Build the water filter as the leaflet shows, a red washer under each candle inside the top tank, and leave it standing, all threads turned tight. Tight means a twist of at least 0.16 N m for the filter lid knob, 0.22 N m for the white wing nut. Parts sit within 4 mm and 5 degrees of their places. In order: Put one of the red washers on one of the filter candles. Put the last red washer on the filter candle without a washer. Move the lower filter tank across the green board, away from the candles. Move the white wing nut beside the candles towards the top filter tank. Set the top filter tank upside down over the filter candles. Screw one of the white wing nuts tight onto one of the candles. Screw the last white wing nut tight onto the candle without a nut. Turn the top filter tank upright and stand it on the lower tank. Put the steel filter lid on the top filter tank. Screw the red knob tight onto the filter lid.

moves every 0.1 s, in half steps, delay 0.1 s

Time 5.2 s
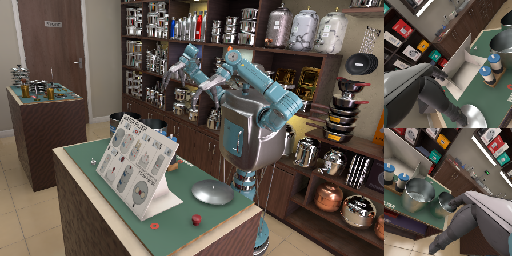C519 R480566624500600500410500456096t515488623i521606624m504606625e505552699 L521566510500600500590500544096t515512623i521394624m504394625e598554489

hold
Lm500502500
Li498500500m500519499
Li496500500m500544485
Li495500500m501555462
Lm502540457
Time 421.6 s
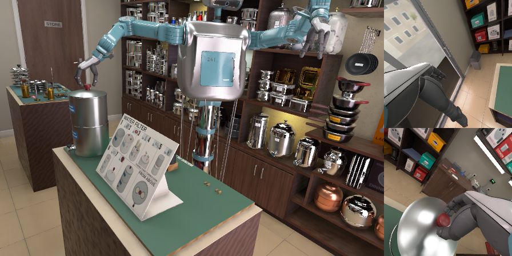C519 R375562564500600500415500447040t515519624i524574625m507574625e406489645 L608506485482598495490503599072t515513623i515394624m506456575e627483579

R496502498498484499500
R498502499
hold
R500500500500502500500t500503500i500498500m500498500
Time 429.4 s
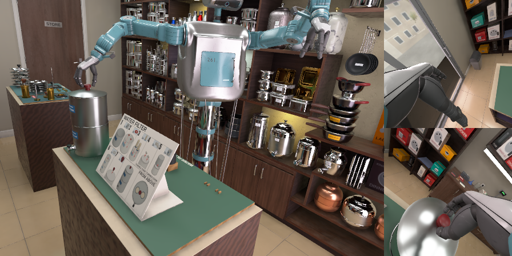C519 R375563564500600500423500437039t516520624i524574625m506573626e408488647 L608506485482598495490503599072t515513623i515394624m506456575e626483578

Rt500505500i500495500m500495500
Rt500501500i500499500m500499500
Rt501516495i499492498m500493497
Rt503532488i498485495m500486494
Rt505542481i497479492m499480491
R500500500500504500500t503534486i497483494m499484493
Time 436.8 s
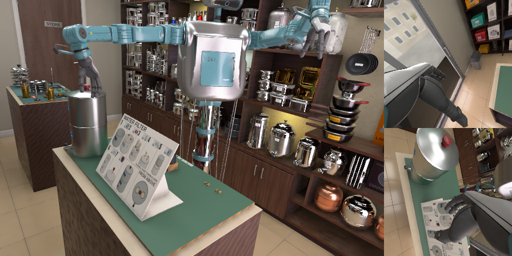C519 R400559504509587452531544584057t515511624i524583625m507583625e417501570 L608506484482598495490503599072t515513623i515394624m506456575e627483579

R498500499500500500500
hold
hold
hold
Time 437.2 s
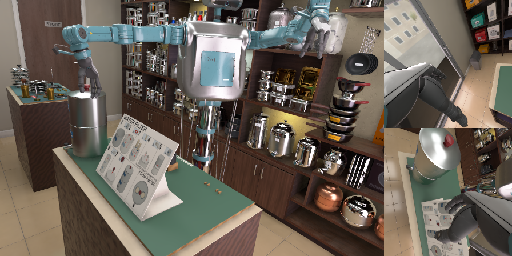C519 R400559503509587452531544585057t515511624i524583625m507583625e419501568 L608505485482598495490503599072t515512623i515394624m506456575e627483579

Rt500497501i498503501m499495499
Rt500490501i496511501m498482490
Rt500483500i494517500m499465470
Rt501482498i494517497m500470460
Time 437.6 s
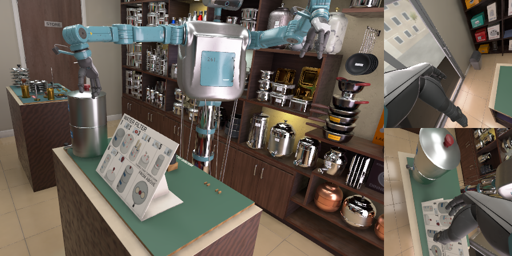C519 R400559503509587452531544585061t515504625i521591627m505569618e419501568 L608506485482598495490503599072t515513623i515394624m506456575e627483579

Rt500487498i495511497m502482463
hold
Rm500499491
Rm500500497
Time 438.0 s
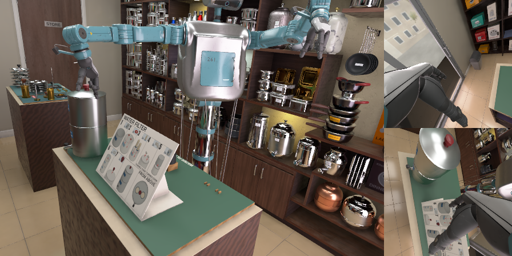C519 R400559503509587452531544585071t515488623i516604624m506544576e419501568 L608506485482598495490503599072t515512623i515394624m506456575e627483579

R500496500 L500496500
R498478499 L499476502
R495458497496494503500 L499454502
R487446491485478510500 L499438506501500503500
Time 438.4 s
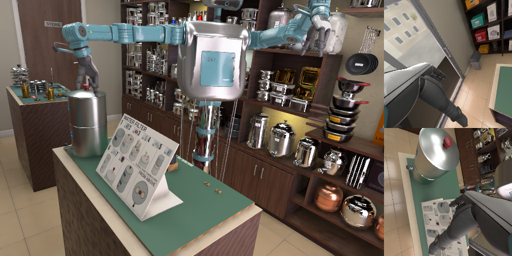C519 R400556503509587452530544585071t515488623i515605624m506544574e419500568 L608502485482598495490503599072t515513623i515394624m506456575e626482578

R480446487476462519500 L499436511500500504500
R475458482468452522500 L500450513499500506500
R475472482464450521500 L500468513499502506500
R474482481461448518500 L501480512501502507500
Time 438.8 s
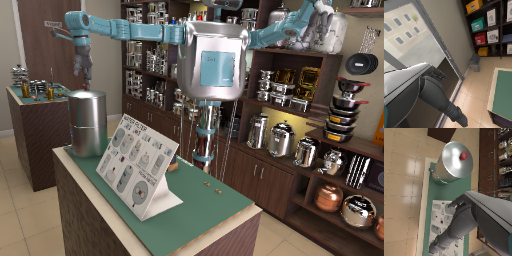C519 R395546500514578439500561579071t515488623i515605624m506544574e414496574 L608491487479598495490503599072t515513623i515394624m506456575e623475579

R474488481461450513500 L499482511501500507500
R474488484468460508500 L499484511500500504500
R480488487477470506500 L500484509501500503500
R489492492487484502500 L502490505501500503500
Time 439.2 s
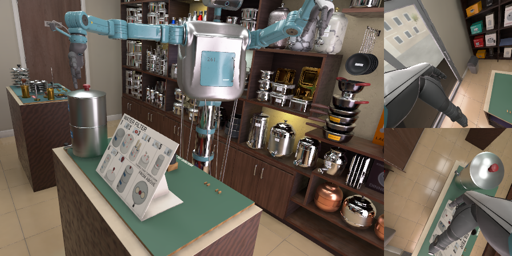C519 R391542496529563428471577557071t515488623i515605624m506544574e409496583 L608487489475597495491503600072t515513623i515394624m506456575e624474580

hold
R501500498498500499500
R500500500
hold
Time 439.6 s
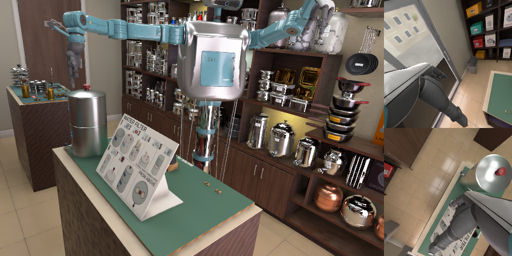C519 R390542495533561427468579552071t515488623i515605624m506544574e408496584 L608486490474596495491502600072t515512623i515394624m506456575e625473580

B499500499
B494496490
B485489474
B474482457
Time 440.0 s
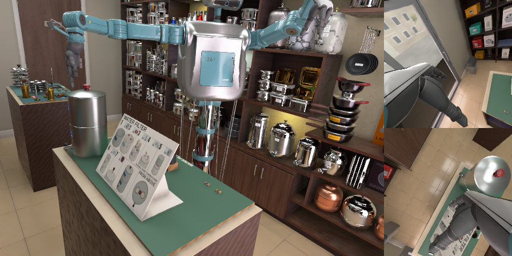C519 R386541499531561427469579553071t515488623i515605624m506544574e407496587 L604487489473596496493502600072t515513623i515394624m506456575e623473580

L485494508 B465477445
B461474439
L497496505498500499500 B462475440
B468479448
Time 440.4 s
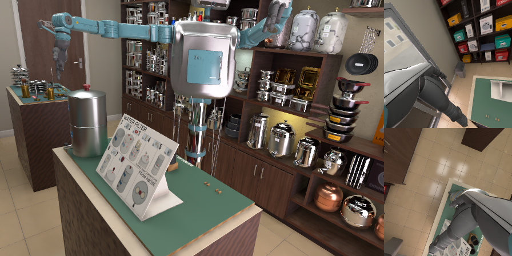C519 R350542540518560422479579557071t515488623i515605624m506544574e388496619 L563486493474597500510502599072t515512623i515394624m506456575e601473578

B476484461
B487491477
B494495489
B493491485
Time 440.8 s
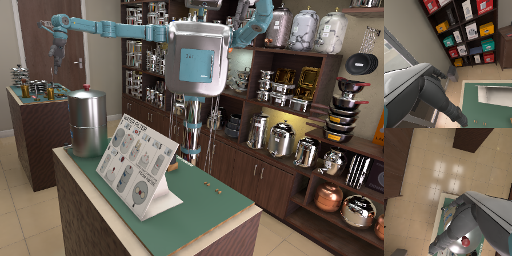C519 R333542568510560421485580559071t515488623i515605624m506544574e377496647 L540486499474597503521503598072t515513623i515394624m506456575e583473580

B486481469
B477472452
B471466442
B469464439
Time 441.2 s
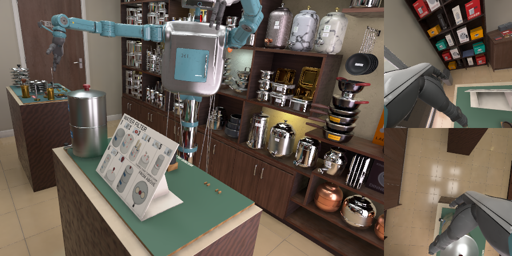C519 R317541594501561421491579561071t515488623i515605624m506544574e370496665 L515487503474596506531502595072t515512623i515394624m506456575e569473580

B472467444
L513504493 B478473454
B486483470
B494493488
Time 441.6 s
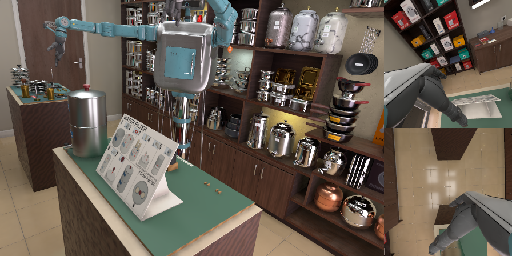C519 R295542640489560421501580560071t515488623i515605624m506544574e360496703 L476486519476597510546503589072t515512623i515394624m506456575e541473585

hold
hold
hold
hold
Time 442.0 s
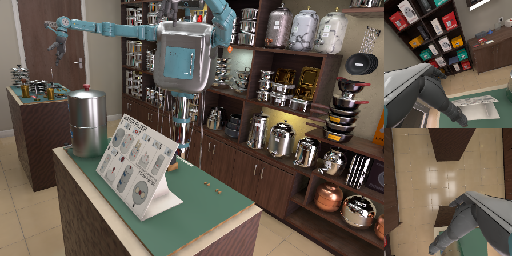C519 R295541641488561421501579561071t515488623i515605624m506544574e359496708 L476486518476596510546503589072t515512623i515394624m506456575e538473586

hold
hold
hold
hold
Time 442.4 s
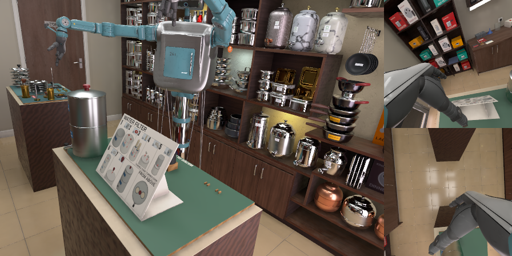C519 R295542642488560421502579561071t515488623i515605624m506544574e359496708 L475486519476597510547503588072t515512623i515394624m506456575e538473586

R500502500 L500502500
R499508502e500508500 L499506502e500506500
R499516502e500518500 L499514502e500514500
R500522500e500528500 L500524500e500522500
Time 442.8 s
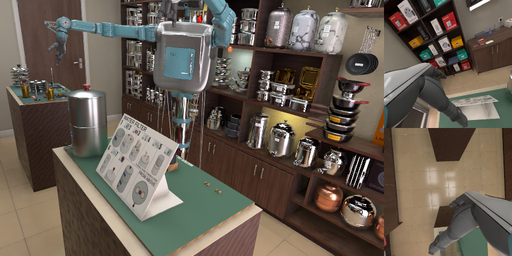C519 R295543642488560421502579561071t515488623i515605624m506544574e359497708 L475487519476597510547503588072t515512623i515394624m506456575e538474586

R501530498e500534500 L501530498e503530499
R501538498e500540500 L501538498e504536497
R500546500e500544500 L500546500e506542497
R500552500e500548500 L500552500e507550495
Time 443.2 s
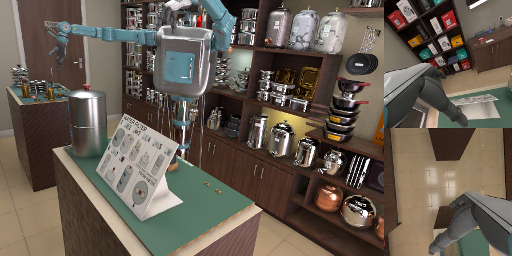C519 R295550642488561421502579561071t515488623i515605624m506544574e359504708 L475494519476596510547503588072t515512623i515394624m506456575e539480586

R499552502e500546500 L500552500e507550495
R500550500e500546500 L500552500e507548495
R500544500e500546500 L500546500e504546497
R500546500e498548499 L500544500e502546496
